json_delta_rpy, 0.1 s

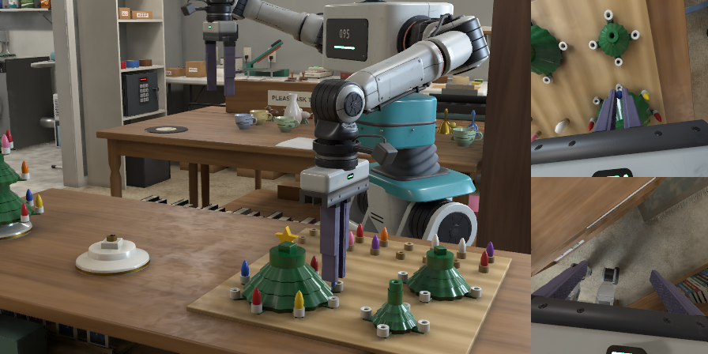R 404 -176 1032, 0 0 -100, 0 -100 0, 128. L 487 599 828, 0 0 -100, 84 54 0, 12. Base. Camera 955 1465 1203, -37 -90 -23, -92 38 0

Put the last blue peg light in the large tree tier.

{"left": {"position": {"x": -0.5, "y": 0.3, "z": -7.9}, "grip": 0.06}}
